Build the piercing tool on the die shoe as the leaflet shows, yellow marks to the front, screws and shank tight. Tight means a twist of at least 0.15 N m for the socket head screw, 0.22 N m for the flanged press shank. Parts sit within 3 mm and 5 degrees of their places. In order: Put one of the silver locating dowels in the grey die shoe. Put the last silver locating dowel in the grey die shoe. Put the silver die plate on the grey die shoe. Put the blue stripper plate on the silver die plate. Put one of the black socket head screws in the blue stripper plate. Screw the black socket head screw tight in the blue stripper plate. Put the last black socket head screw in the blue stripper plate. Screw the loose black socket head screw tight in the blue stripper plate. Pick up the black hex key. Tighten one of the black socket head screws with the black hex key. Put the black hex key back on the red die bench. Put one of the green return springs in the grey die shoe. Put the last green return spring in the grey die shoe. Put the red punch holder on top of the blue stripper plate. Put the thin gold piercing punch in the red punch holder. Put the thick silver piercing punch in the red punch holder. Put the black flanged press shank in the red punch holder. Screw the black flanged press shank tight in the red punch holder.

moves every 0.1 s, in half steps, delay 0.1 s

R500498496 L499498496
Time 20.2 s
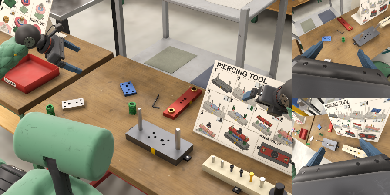C536 R580696511482568572592537488110e632742388 L427706601571565527516523404110e294743544

Re500492496
Re502474480
Re504464468
Re502460468
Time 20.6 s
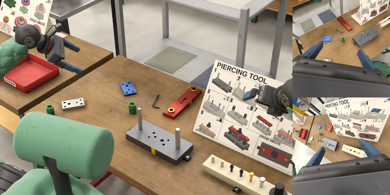C536 R579696511482568571592537488110e632739385 L427707601571565527516523404110e294743544

Re502462468
Re499460474
Re499464478
Re498464480
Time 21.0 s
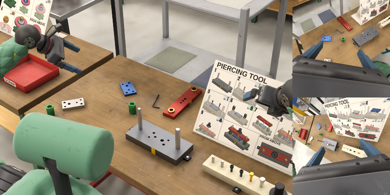C536 R580696511482568571592537488110e632730378 L427706601571565527516523404110e294743544

Re498468482
R500496498e498468484 Le507504507
Re498472484
Re498474484
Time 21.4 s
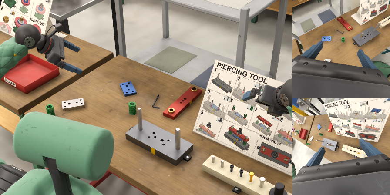C536 R580696511482568571592537488110e632723372 L427706601571565527516523404110e294743544

Re498474486
Re498474486
Re496472487 Le511512509
Re495470489
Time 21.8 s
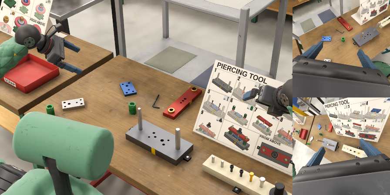C536 R580696512482568571592537488110e631717368 L427706601571565527516523404110e294743544

hold
hold
hold
hold
hold
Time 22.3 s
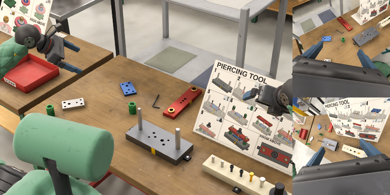C536 R580696512482568571592537488110e630713366 L427706601571565527516523404110e295744545

R483510506498500498460e504494519
R466524518497502496460e505490539
R448540532489504493460e510486568 L498498498
R439552537483504490460
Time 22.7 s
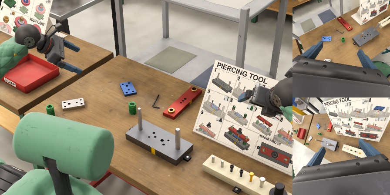C536 R575700514484570570593535486096e630711369 L427706601571565527516523404110e294743544

R435562538481504488460
R437570537479506487460
R441576533479506487475
R448578528479506487500e498492597
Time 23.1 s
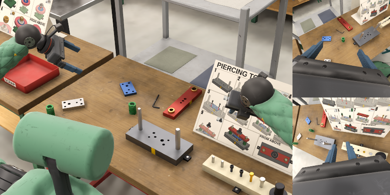C536 R562714523493580560595524479024e632709388 L427707602571565527516523404110e294743544

R455584525479506487500e494496594
R461588521477506487500e493500592
R468594518477506489500
R474594513479506489500
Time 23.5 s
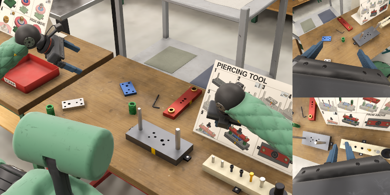C536 R552733529503589546595512472024e631707406 L427706601571565527516523404110e294743544

R479598507481506490500
R485594504483506492500e491522557
R492584503489504495500
R496570501494502497500
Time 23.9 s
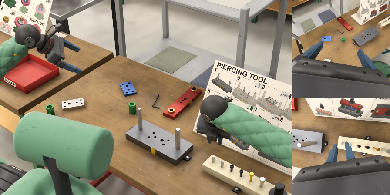C536 R548753531510594533594501467024e629711420 L427706601571565527516523404110e294743545

R498554498
R500540496
R500518496
R500504498
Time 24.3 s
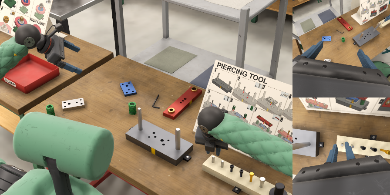C536 R548764531511594532594500466024e629717423 L427706601571565527516523404110e294743545

hold
hold
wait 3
R500496496
R501494494
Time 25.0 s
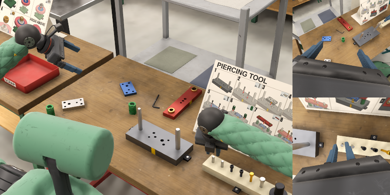C536 R548765531511594532594500467024e629717423 L427706601571565527516523404110e294743545

hold
hold
hold
R502512500
R502524500498500500500
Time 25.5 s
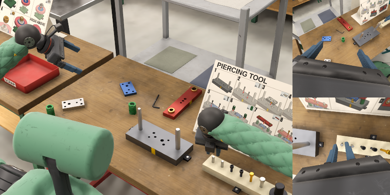C536 R548764531511594532594500467024e629717422 L427706601571565527516523404110e294743545

R502530498
R502526498
R500520498
R500512498
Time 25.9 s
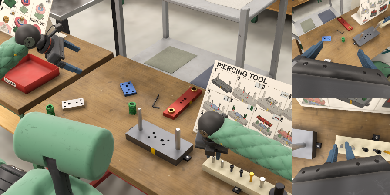C536 R548770531511594531594500467024e629720423 L427707602571565527516523404110e295743545

R500504496
R500500496
hold
hold
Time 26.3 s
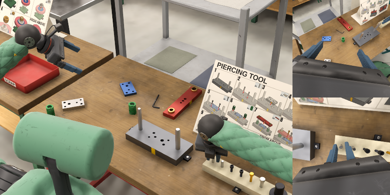C536 R548772531511594531594500467024e629721423 L427706601571565527516523404110e294743544

R500498498500500500476
hold
hold
hold
hold
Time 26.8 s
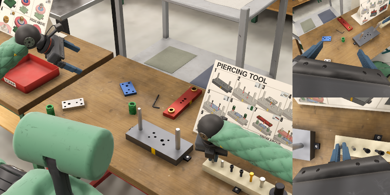C536 R548772531511594531594500467009e629721423 L427706601571565527516523404110e294743545

hold
R500474498e500482504
R498450504
R484444528500496500500
R469452557500494500500
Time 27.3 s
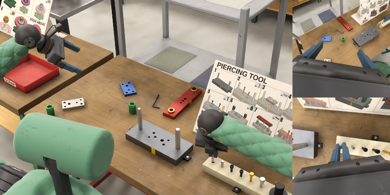C536 R548766532511594531594500467009e629718423 L427706601571565527516523404110e295744545

R456464577500494500500
R449474584502494500500
R442482581502492500500e459488600
R436486575502492500500
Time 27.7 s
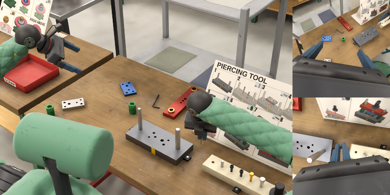C536 R538760549510594531596500471009e623715440 L427707602571565527516523404110e295744545

R427488570502492500500
R422494561502492500500
R415498552502492500500
R408500545500492500500e440502591
